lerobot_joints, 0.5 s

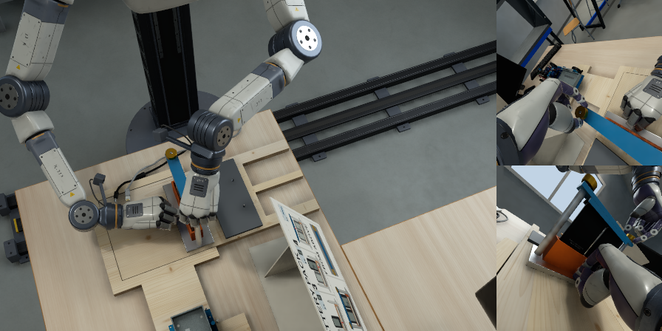R joints 28 38 -45 62 -41 60 71, 541 -171 38, 18 63 -75, 19 73 66, 0, tips 21 44 80, 17 48 124, 6 44 74, -10 40 66, -23 39 60. L joints 65 -1 -67 67 41 -66 28, 626 -141 193, 0 0 -100, -82 57 0, 4, tips 2 -32 124, 26 -57 125, 6 -45 70, -10 -42 62, -22 -41 56. Torso joints 733. Camera 1143 -249 1340, -45 20 -87, 37 93 2
{"right_j1.pos": 28.2, "right_j2.pos": 37.8, "right_j3.pos": -44.9, "right_j4.pos": 61.5, "right_j5.pos": -40.8, "right_j6.pos": 60.1, "right_j7.pos": 71.1, "right_grip.pos": 0, "right_thumb_x.pos": 20.7, "right_thumb_y.pos": 44.5, "right_thumb_z.pos": 80.1, "right_index_x.pos": 17.2, "right_index_y.pos": 47.6, "right_index_z.pos": 124.3, "right_middle_x.pos": 6.1, "right_middle_y.pos": 43.6, "right_middle_z.pos": 74.5, "right_ring_x.pos": -9.8, "right_ring_y.pos": 40.0, "right_ring_z.pos": 66.4, "right_little_x.pos": -22.7, "right_little_y.pos": 38.8, "right_little_z.pos": 59.8, "left_j1.pos": 64.7, "left_j2.pos": -1.4, "left_j3.pos": -67.2, "left_j4.pos": 66.8, "left_j5.pos": 41.2, "left_j6.pos": -66.1, "left_j7.pos": 27.7, "left_grip.pos": 4, "left_thumb_x.pos": 2.1, "left_thumb_y.pos": -31.6, "left_thumb_z.pos": 124.0, "left_index_x.pos": 26.5, "left_index_y.pos": -57.2, "left_index_z.pos": 125.4, "left_middle_x.pos": 6.5, "left_middle_y.pos": -44.5, "left_middle_z.pos": 69.7, "left_ring_x.pos": -10.0, "left_ring_y.pos": -42.2, "left_ring_z.pos": 61.8, "left_little_x.pos": -21.7, "left_little_y.pos": -40.8, "left_little_z.pos": 55.6, "t1.pos": 732.7}

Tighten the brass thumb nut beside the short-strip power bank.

{"right_j1.pos": 28.3, "right_j2.pos": 37.1, "right_j3.pos": -45.3, "right_j4.pos": 59.8, "right_j5.pos": -41.4, "right_j6.pos": 60.4, "right_j7.pos": 70.5, "right_grip.pos": 0, "right_thumb_x.pos": 21.0, "right_thumb_y.pos": 44.8, "right_thumb_z.pos": 80.4, "right_index_x.pos": 20.1, "right_index_y.pos": 32.9, "right_index_z.pos": 117.5, "right_middle_x.pos": 6.2, "right_middle_y.pos": 43.6, "right_middle_z.pos": 74.9, "right_ring_x.pos": -9.8, "right_ring_y.pos": 39.7, "right_ring_z.pos": 66.6, "right_little_x.pos": -22.6, "right_little_y.pos": 38.8, "right_little_z.pos": 59.7, "left_j1.pos": 64.9, "left_j2.pos": -1.7, "left_j3.pos": -67.1, "left_j4.pos": 65.8, "left_j5.pos": 41.4, "left_j6.pos": -65.7, "left_j7.pos": 27.2, "left_grip.pos": 18, "left_thumb_x.pos": 11.0, "left_thumb_y.pos": -23.0, "left_thumb_z.pos": 124.2, "left_index_x.pos": 19.3, "left_index_y.pos": -67.0, "left_index_z.pos": 124.8, "left_middle_x.pos": 6.5, "left_middle_y.pos": -44.5, "left_middle_z.pos": 69.3, "left_ring_x.pos": -10.1, "left_ring_y.pos": -42.1, "left_ring_z.pos": 61.1, "left_little_x.pos": -21.3, "left_little_y.pos": -40.9, "left_little_z.pos": 55.1, "t1.pos": 732.0}
